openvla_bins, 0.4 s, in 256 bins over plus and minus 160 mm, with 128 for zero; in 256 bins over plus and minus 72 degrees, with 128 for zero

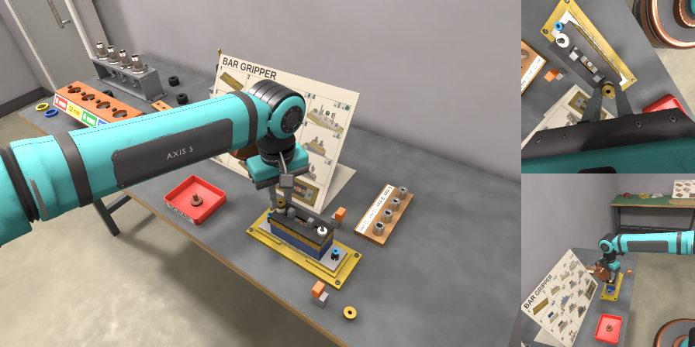R 42 55 733, 9 73 68, -92 32 -22, 23. Camera 666, -9 -73 -68

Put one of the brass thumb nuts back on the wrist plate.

128 128 128 136 190 186 0
